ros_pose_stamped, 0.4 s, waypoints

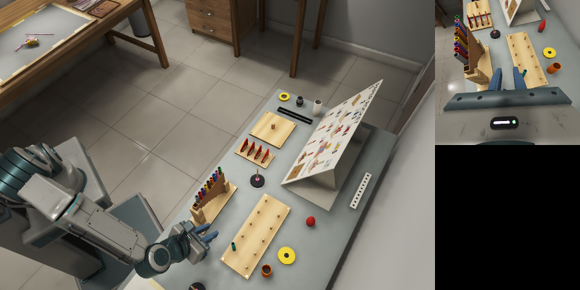R 405 -484 919, 74 14 -66, 18 -98 0, 24. Base. Camera 336 -794 1785, 25 52 -81, 82 -56 -11
pose: {position: {x: 0.4053, y: -0.4844, z: 0.9186}, orientation: {x: -0.907, y: -0.084, z: -0.412, w: 0.037}}
gripper: {position: 0.0242}
base: {forward: 0.0000, left: 0.0000, turn_left: 0.000}

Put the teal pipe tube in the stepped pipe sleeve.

pose: {position: {x: 0.4203, y: -0.5341, z: 0.8443}, orientation: {x: -0.908, y: -0.042, z: -0.416, w: 0.017}}
base: {forward: 0.0001, left: 0.0000, turn_left: 0.000}
